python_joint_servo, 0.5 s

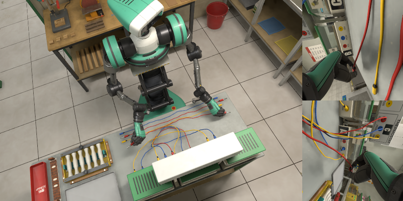R joints 11 17 -18 117 -28 -75 -21, 519 -283 155, 29 -79 -54, 94 35 0, 2, tips 15 35 124, 16 60 125, 7 45 63, -10 43 57, -22 42 52. L joints 1 25 -16 106 -32 -57 -5, 506 344 43, 29 80 -53, -94 33 -1, 2, tips 14 -35 124, 16 -59 126, 7 -45 63, -10 -43 56, -22 -42 51. Torso joints 335. Base. Camera 927 -149 1370, -46 4 -88, 33 94 -12
right.servo_j([0.191, 0.296, -0.307, 2.038, -0.485, -1.307, -0.369])
right.gripper.move(0.002)
right.move_thumb(0.015, 0.035, 0.124)
right.move_index(0.016, 0.060, 0.125)
right.move_middle(0.007, 0.045, 0.063)
right.move_ring(-0.010, 0.043, 0.057)
right.move_little(-0.022, 0.042, 0.052)
left.servo_j([0.012, 0.433, -0.276, 1.850, -0.561, -1.002, -0.080])
left.gripper.move(0.002)
left.move_thumb(0.014, -0.035, 0.124)
left.move_index(0.016, -0.059, 0.126)
left.move_middle(0.007, -0.045, 0.063)
left.move_ring(-0.010, -0.043, 0.056)
left.move_little(-0.022, -0.042, 0.051)
torso.move(0.335)
base.move(0.000, 0.000, 0.000)

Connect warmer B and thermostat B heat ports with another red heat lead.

right.servo_j([0.443, 0.284, -0.328, 2.096, -0.135, -1.405, -0.670])
right.gripper.move(0.000)
right.move_thumb(0.016, 0.049, 0.119)
right.move_index(0.018, 0.045, 0.119)
right.move_ring(-0.010, 0.043, 0.056)
right.move_little(-0.021, 0.042, 0.051)
left.servo_j([0.037, 0.660, -0.304, 1.849, -0.217, -0.714, -0.242])
left.gripper.move(0.000)
left.move_thumb(0.016, -0.048, 0.121)
left.move_index(0.018, -0.046, 0.121)
left.move_middle(0.007, -0.045, 0.062)
left.move_little(-0.021, -0.042, 0.051)
